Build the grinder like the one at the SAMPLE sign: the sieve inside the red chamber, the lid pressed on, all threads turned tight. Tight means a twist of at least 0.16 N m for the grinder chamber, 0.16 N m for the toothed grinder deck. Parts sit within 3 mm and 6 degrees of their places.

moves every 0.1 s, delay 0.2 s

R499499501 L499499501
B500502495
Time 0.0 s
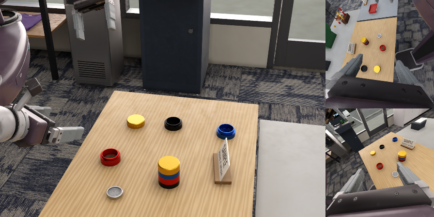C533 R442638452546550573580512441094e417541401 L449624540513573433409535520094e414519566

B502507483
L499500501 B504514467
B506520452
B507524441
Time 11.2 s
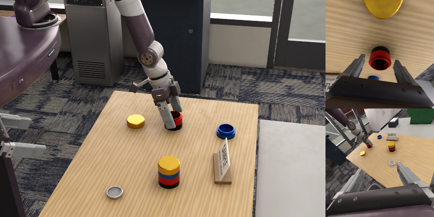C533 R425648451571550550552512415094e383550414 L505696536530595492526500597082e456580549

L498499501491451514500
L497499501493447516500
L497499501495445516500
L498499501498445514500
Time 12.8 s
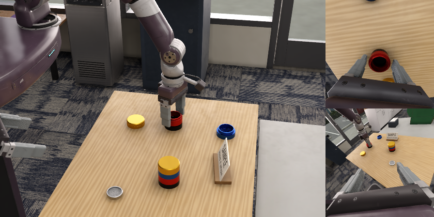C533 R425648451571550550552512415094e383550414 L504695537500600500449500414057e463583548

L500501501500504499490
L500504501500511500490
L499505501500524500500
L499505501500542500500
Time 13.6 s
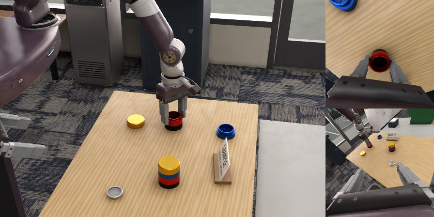C533 R425648451571549550552512415094e383550413 L504695536500600500413500451057e462584548

L498505501500558500500
L498505501500557500500
L498505501500558500500
L498505501501558500500
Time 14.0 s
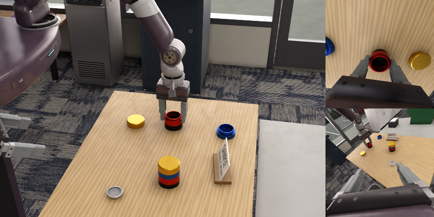C533 R425648451571549550552512415094e383550413 L504696536500600500406500534057e463584548

Re500500499 L498505502501557500500e498506500
L498505502500557500500
L498505501500558500500
L498505501501558500500
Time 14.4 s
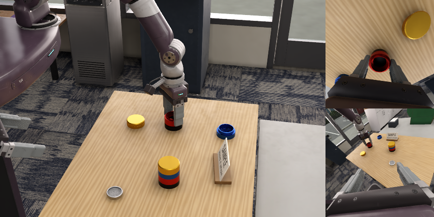C533 R425648451571549550552512415094e383550413 L504696536501600500464500593057e462584548

L498505502501557501500
L499505502501558501500
L499505502501558500500
L499505502501558500500
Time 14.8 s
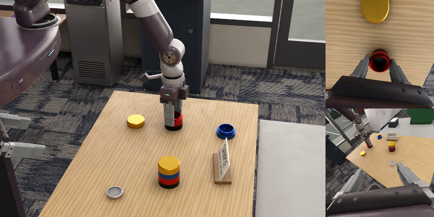C533 R425648451571550550552512415094e383550413 L504696536500600499547500588057e462584548

L499505502501558500500
L498505501501558499500e498505499
L498505501501558499500e498504500
L498505501501558500500e500504500
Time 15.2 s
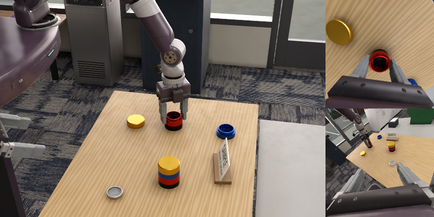C533 R425648451571549550552512415094e383550413 L504696536500600499598501522057e463584548

L498505502501558500500e501503500
L498505502500558500500e500503500
L498505502500557500500e500503500
L498505502500558500500e500503500
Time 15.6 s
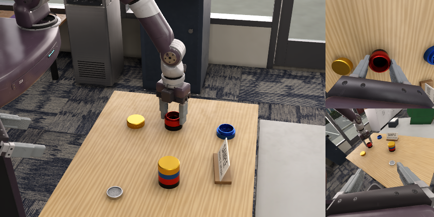C533 R425648451571550550552512415094e383550413 L504696536500600500573500432057e463584548

L498504502500549500500e500502500
L498502502500532500500e500501500
L498502502500517500515
L498501502500507500500
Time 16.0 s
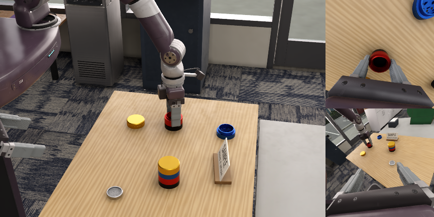C533 R425648451571549550552512415094e383550413 L504696536500600500512500401057e463584548

L499500501
hold
hold
hold
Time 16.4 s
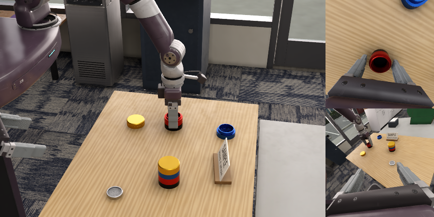C533 R425648451571550550552512415094e383550413 L504696536500600500497500400072e463584548

L499499501500475500500
L499499501500451500500
L500499501500441500500
L500499501500440500500
Re500500499 L499499501499441500500e498502501
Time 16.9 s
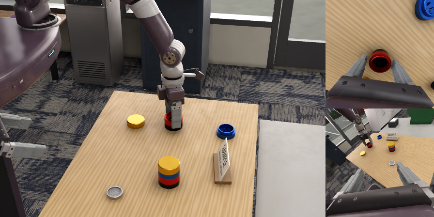C533 R425648451571550550552512415094e383550413 L504696537500600500532500405072e463584548

L499499501499440500500
L499499501500441500500
L499500501500441500500
L499500501500441500500
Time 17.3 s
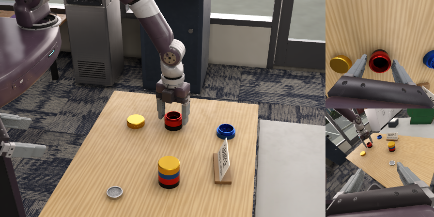C533 R425648451571550550552512415094e383550413 L504696537500600500594500466072e462584548

L499499501499441500500
L499499501499441500500
Re500500499 L500499501499440500500e498502501
L499499501500440500500
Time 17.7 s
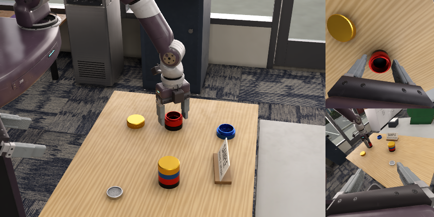C533 R425648451571550550552512415094e383550413 L504696537500600500585500552072e463583548

L499499501500441500500
L499499501499441500500
L499499501499440500500
L499499501499441500500
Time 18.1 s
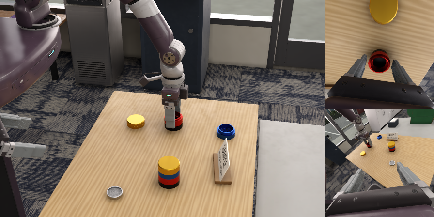C533 R425648451571550550552512415094e383550413 L504696537500600501512499599072e462584548

L499499501499441500500
L500499501499440500500
Re500500499 L499499500500440500500e498502500
L499499500500441500500
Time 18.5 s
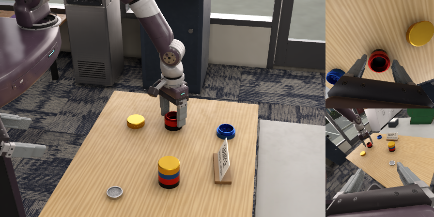C533 R425648451571550550552512415094e383550413 L504696537500600500430500572072e463583548

L500499501499441500500
L499499502499441500500
L499499501500440500500
L499499500500441500500
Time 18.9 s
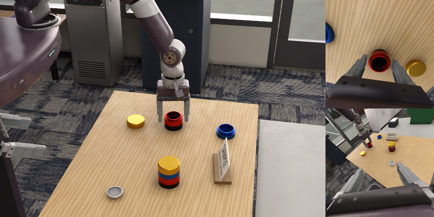C533 R425648451571550550552512415094e383550412 L504696536500600500400500490072e462584548

L499499501500445500460
L500499501500465499460
L500499501500487499460
L499499501500498500490
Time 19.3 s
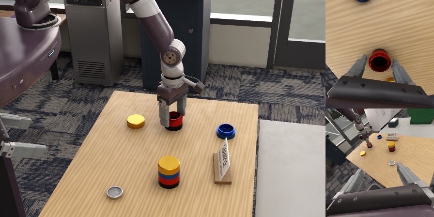C533 R425648451571550550552512415094e383550412 L504696537499600500443500418063e463583548

L499500501500502500490
L499503501500508500490
L499505501500516500500
Re500500499 L499506501500532500500e498507501
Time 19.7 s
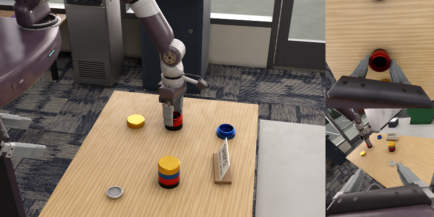C533 R425648451571550550552512415094e383550412 L504696536500600500451500413057e463583548

L499506501500549500500
L498506501500556500500
L498506501501557500500
L498506501501558500500
